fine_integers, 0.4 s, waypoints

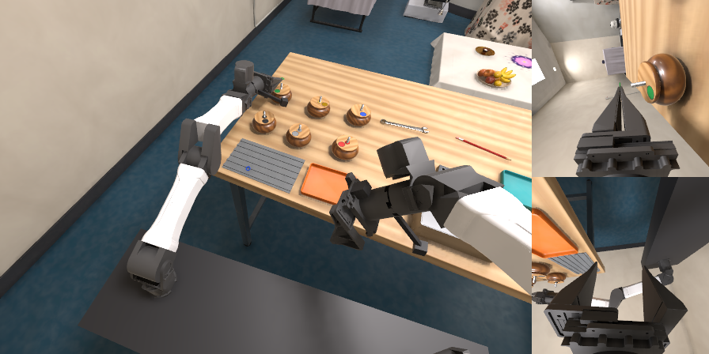R 276 -71 981, -2 64 -77, -96 20 19, 75. L 817 227 945, 95 -22 -20, -20 5 -98, 1. Camera 22 22 1495, 54 18 -83, 31 -95 0
27561,-7116,98124,-15893,20978,7777,7500,81659,22698,94494,-12224,15449,-12557,86

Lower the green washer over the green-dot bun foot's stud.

27549,-7116,98126,-15893,20975,7773,7500,81372,22752,92251,-12552,15706,-12371,0
